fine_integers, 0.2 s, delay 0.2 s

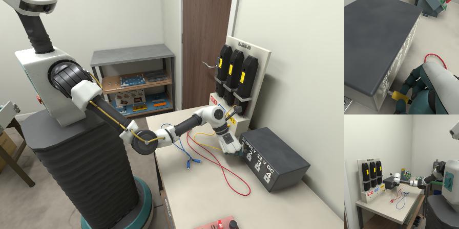R 456 -638 41, 43 -4 -90, -42 -90 -15, 2, tips 17 34 106, 18 57 108, 7 45 63, -10 42 56, -22 42 51. Base. Camera -114 -837 660, 54 60 -59, 72 -69 -3
45587,-63807,4138,-29279,6960,-6740,150,1714,3436,10576,1844,5669,10805,681,4504,6290,-995,4201,5606,-2185,4207,5078,0,0,0

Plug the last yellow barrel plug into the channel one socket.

45766,-63934,4152,-29276,6964,-6767,0,1772,4003,10334,2051,4930,10415,683,4513,6292,-1007,4222,5595,-2132,4162,5104,-4,7,2
